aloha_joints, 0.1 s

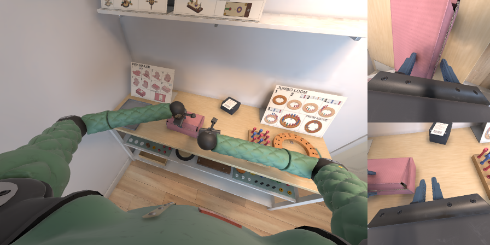R joints 43 38 -80 130 -4 -102 81, 611 -90 173, 76 -19 -62, -14 -98 14, 16. L joints 51 41 -76 115 41 -78 -33, 693 97 117, 35 -9 -93, -90 23 -36, 61. Torso joints 846. Head 8 50. Camera 139 11 800, 63 9 -77, 14 -99 0
[0.886, 0.722, -1.319, 2.007, 0.708, -1.370, -0.575, 0.56, 0.743, 0.662, -1.393, 2.263, -0.074, -1.777, 1.407, 0.15, 0.846, 0.138, 0.878]

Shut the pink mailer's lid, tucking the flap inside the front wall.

[0.926, 0.678, -1.320, 1.922, 0.917, -1.482, -0.638, 0.56, 0.743, 0.662, -1.393, 2.263, -0.074, -1.778, 1.407, 0.15, 0.846, 0.139, 0.878]
